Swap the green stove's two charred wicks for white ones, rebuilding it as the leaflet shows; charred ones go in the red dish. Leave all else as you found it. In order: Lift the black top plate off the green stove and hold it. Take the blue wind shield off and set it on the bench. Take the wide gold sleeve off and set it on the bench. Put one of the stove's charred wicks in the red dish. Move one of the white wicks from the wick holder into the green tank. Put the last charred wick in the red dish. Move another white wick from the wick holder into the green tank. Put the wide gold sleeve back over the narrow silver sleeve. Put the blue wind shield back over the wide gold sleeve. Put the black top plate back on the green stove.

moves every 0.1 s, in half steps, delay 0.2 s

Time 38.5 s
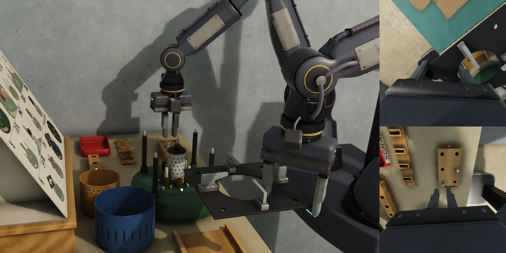C520 R493615546499600500594500535018e551503545 L549592412501600501412500547075e618498417

hold
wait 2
R500510502
R500522502
R502530502
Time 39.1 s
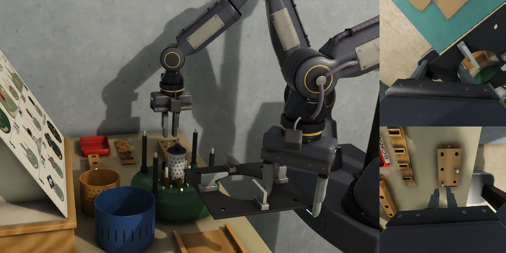C520 R492616546499600500594501535018e550504545 L549592412501600501412500547075e618498417

R502534502
R502530500500500500500
R502524500
R500512500
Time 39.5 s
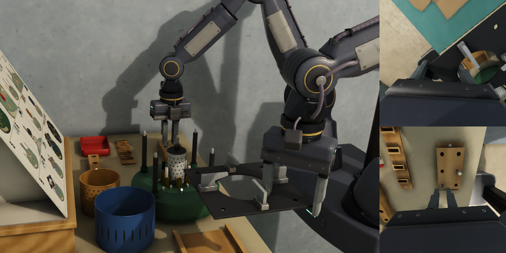C520 R493623546500600500594500535018e545506544 L549592412501600501412500547075e619498417

hold
R502498502
hold
hold
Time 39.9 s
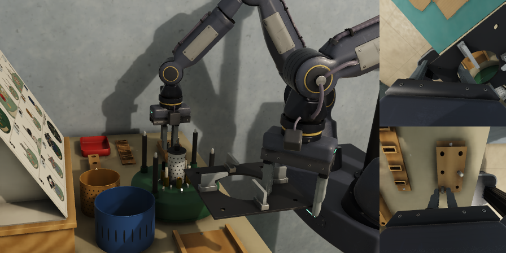C520 R492625546500600500594500535018e544507544 L549592412501600501412500547075e619498417

hold
R502500500500500500482
hold
hold
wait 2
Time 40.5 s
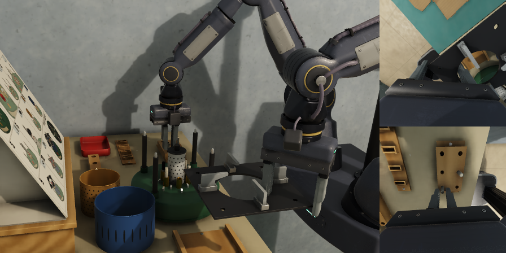C520 R493625546500600500594500535007e544507544 L549592412501600501412500547075e619498417

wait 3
R500484502
R500470502
R502452500
R502438498
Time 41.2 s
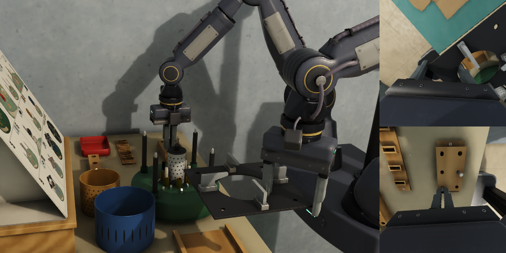C520 R492623546500600500594500535007e546506544 L549592412501600501412500547075e619498417

R503432483
R508436462
R511444435500502500500
R514450414500504500500
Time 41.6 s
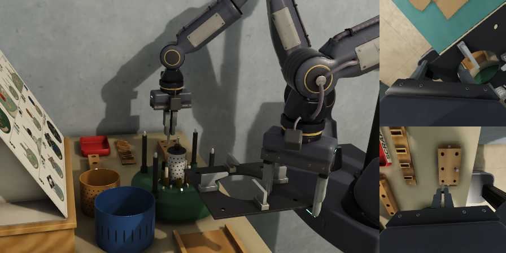C520 R493610543500600500594500535007e555501546 L549592412501600501412500547075e618498417

R516456402500504500500
R515458400500504500500
R515460400
R514460402500502500500
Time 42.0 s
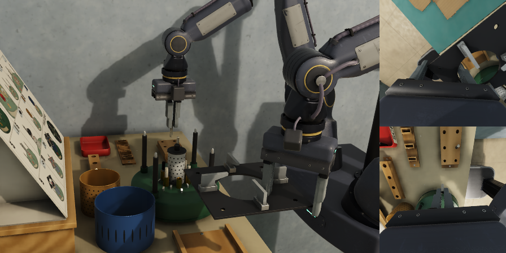C520 R495600525500600500595500533007e560499541 L549592412501600501412500547075e618498417

R515458400500504500500
R515460400
R515462400498502500500
R516466402498502500500
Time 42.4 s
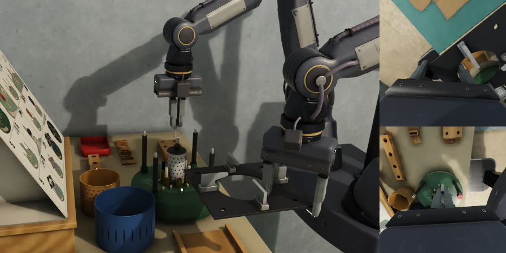C520 R498591503500600501595500530007e562499532 L549592412501600501412500547075e618498417

R513484412
R510504427500502498500
R507518458
R505522483498502500500
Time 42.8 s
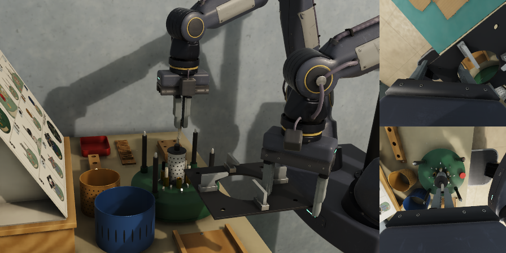C520 R501586483500600501596500529007e562501522 L549592412501600501412500547075e618498417

R503514495
R502506500
hold
hold
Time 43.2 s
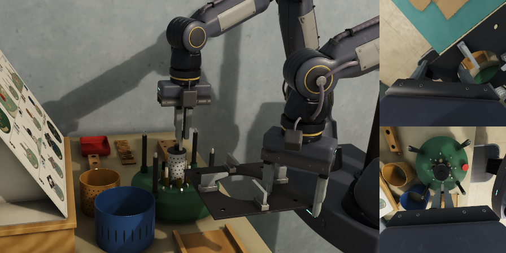C520 R502590479500600500596500528007e561501520 L549592412501600501412500547075e619498417

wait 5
R501498504
hold
hold
hold
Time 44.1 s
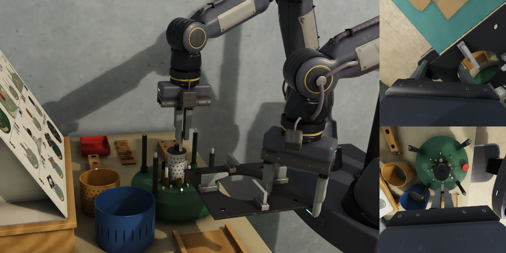C520 R501590479500600500596500528007e561501520 L549592412501600501412500547075e619498417

R502512502
R502528502
R500548502
R501560504
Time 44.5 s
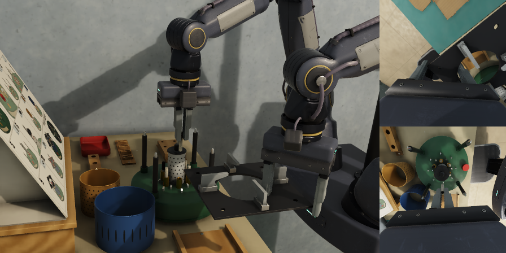C520 R501592479500600500596500528007e560502519 L549592412501600501412500547075e619498417

R501560504
R502552502
R502534502
R502522502
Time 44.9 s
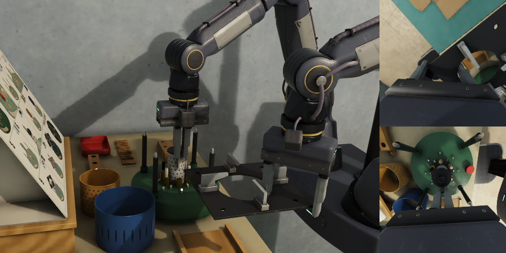C520 R501604479500600500596500528007e557505516 L549592412501600501412500547075e619498417

R502516502
R502514502
hold
hold
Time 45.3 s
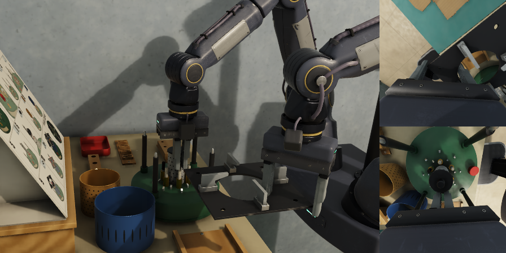C520 R501609479500600500596500528007e555506514 L549592412501600501412500547075e619498417

hold
R501512504
R501522504
R501526504
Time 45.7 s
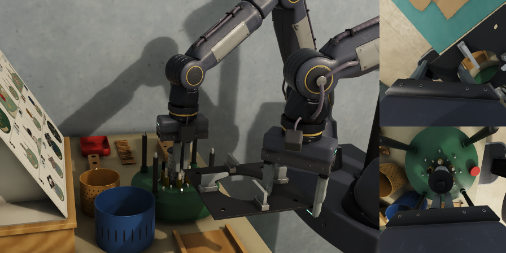C520 R501610479500600500596500528007e555506514 L549592412501600501412500547075e618498417

R501524504
R501516504
hold
hold
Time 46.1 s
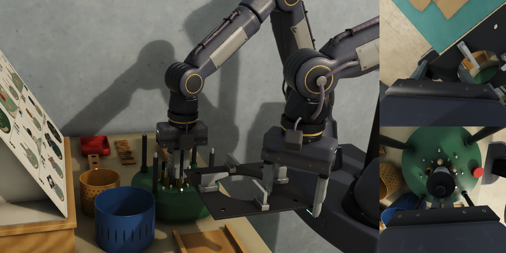C520 R501614479500600500596500528007e554507512 L549592412501600501412500547075e618498417

R500500502
hold
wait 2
R502498502
hold
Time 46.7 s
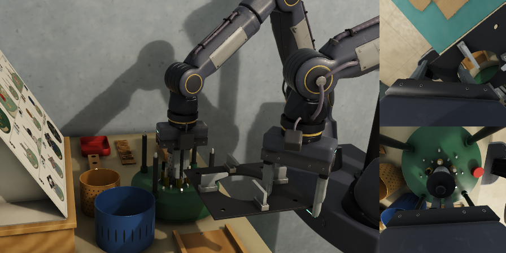C520 R501614479500600500596500528007e554507512 L549592412501600501412500547075e618498417

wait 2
R500500502500500500510
R501504504
R501506504
R501506504
R502498502
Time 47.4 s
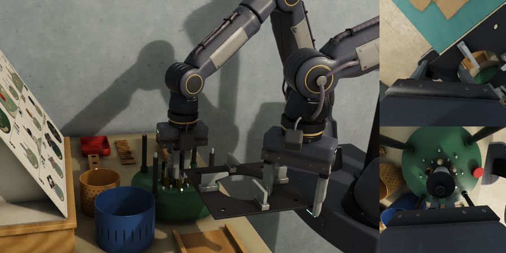C520 R501615479500600500596500528017e553508512 L549592412501600501412500547075e619498417

R502484502
R500468502
R500444502
R502430502
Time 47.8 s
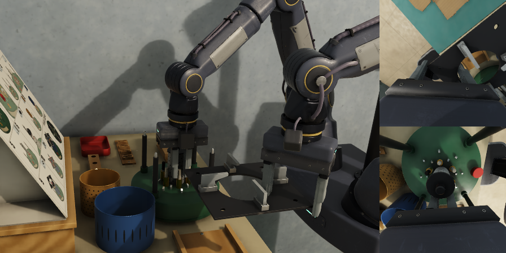C520 R501612479500600500596500528017e555507513 L549592412501600501412500547075e619498417

R502438502500496500500
R501456504500488500500
R499468504500476500500
R497474507500468500500
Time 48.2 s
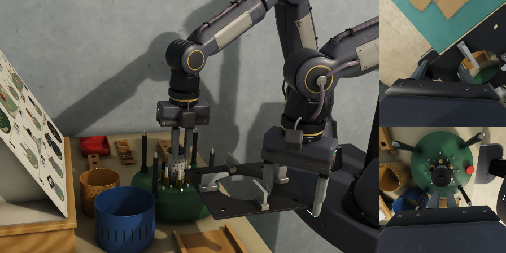C520 R501600479500600500595500532017e558503518 L549592412501600501412500547075e619498417

R493480509500466500500
R490482514500464500500
R486486515500462500500
R485490517500462500500
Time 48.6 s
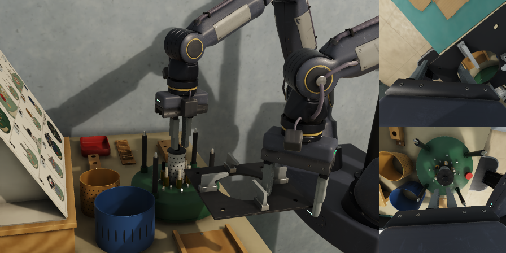C520 R500595481500600500584500554017e558502522 L549592412501600501412500547075e618498417

R485494519500462500500
R485496519500462500500
R483498519500462500500
R483498519500464500500
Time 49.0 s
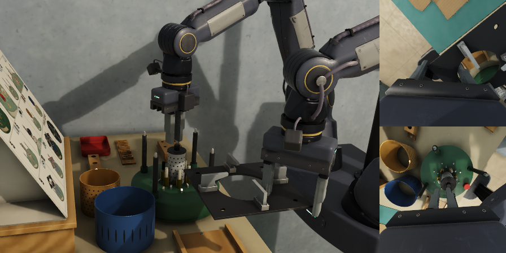C520 R496594484500600500565500576017e555503525 L549592412501600501412500547075e619498417

R485500519500464500500
R485502519500464500500
R485502517500464500500
R487502517500468500500
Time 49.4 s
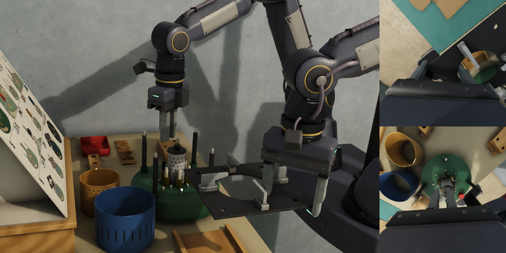C520 R492594488500600500542500591017e552504528 L549592412501600501412500547075e619498417

R492502512500478500500
R497500507500488502500
R501500504500494502500
hold
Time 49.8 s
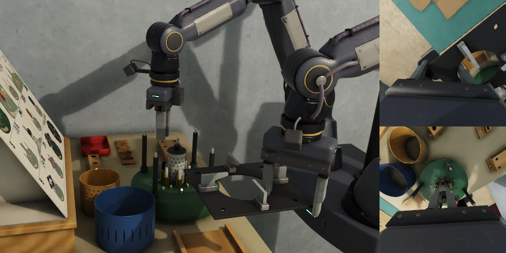C520 R490594490500600500525500597017e550505530 L549592412501600501412500547075e619498417

hold
R500498502
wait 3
R502512500
R502528500498500498500
R502550500
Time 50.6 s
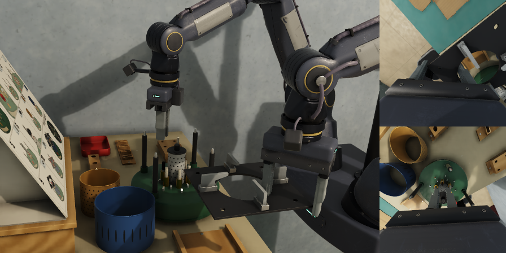C520 R490594490499600500524500597017e550505530 L549592412501600501412500547075e619498417

R500562500
R502562500
R502550502
R502538502
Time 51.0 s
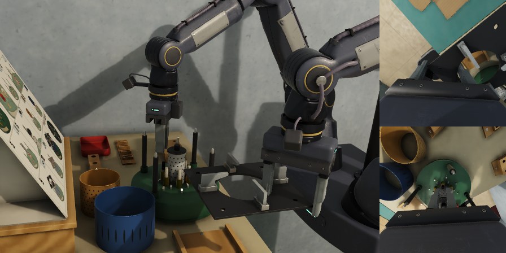C520 R490606490501600500524500597017e546508527 L549592412501600501412500547075e619498417

R502526502
R502514502
hold
hold
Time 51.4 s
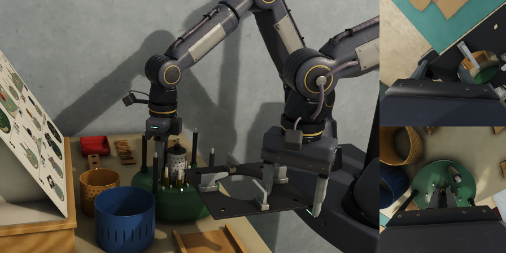C520 R490614490501600500524500597017e543510525 L549592412501600501412500547075e619498417

R502498502500500500483
hold
hold
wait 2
R500500502
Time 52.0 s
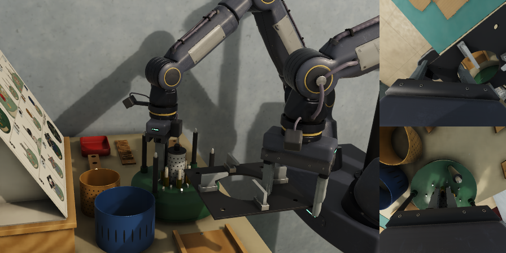C520 R490614490501600500524500597008e543510525 L549592412501600501412500547075e619498417

hold
hold
R500486502
R500472502
R500454502
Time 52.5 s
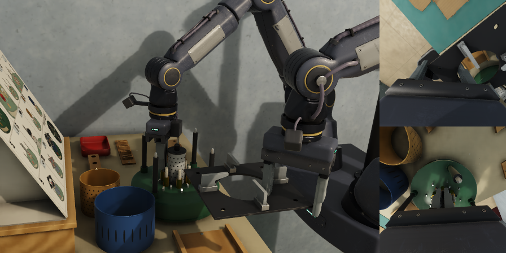C520 R490613490501600500524500597007e543510526 L549592412501600501412500547075e619498417

R501446504500500502500
R493438515499500504500
R485446531499500506500
R470474562498500511500
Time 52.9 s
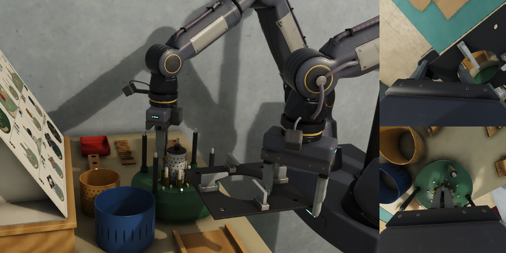C520 R489603491499600499524501597007e547506529 L549592412501600501412500547075e619498417

R458500586496500513500
R450508600496500515500
R445508603496500515500
R440508600494500515500
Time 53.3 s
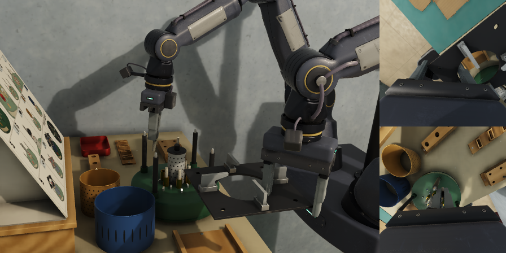C520 R480600507491600497524505597007e549505538 L549592412501600501412500547075e618498417

R435508596495502517500
R429506591497502517500
R422506589497500517500
R419506581497500517500
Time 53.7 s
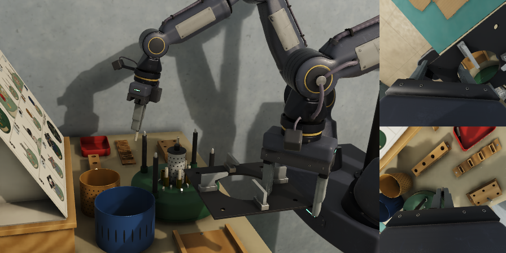C520 R466602528479598494524511596007e545507547 L549592412501600501412500547075e619498417

R414506578497500517500
R413508574494500515500
R415512570494500515500
R422524564497502517500
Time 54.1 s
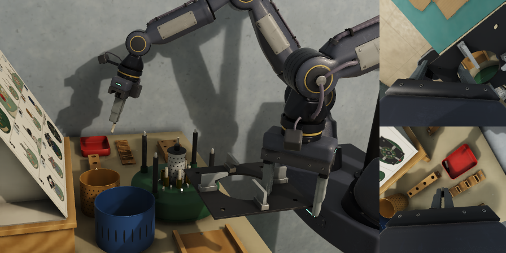C520 R447604545469594490522517596007e536514553 L549592412501600501412500547075e619498417

R433538556496502515500
R459538533498500511500
R482532515499500508500
R496516501
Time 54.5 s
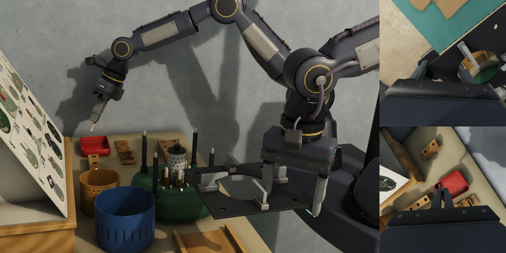C520 R433612556460591488521521596007e528524559 L549592412501600501412500547075e619498417

hold
hold
hold
hold
hold
